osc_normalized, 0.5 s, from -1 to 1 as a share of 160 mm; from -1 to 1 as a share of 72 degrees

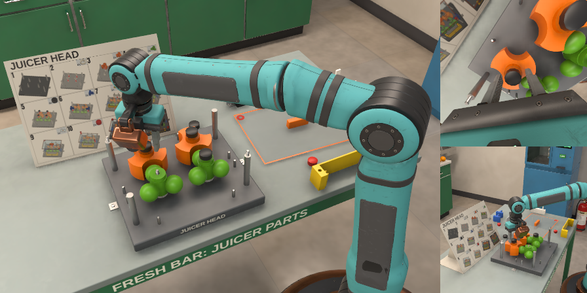R 575 366 123, 1 0 -100, -61 -79 0, 49. Base. Camera -253 559 884, 66 -32 -68, -45 -89 -1

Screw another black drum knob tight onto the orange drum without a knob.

[0.000, 0.001, -0.004, -0.002, 0.002, 0.147, 0.58, 0.000, 0.000, 0.000]
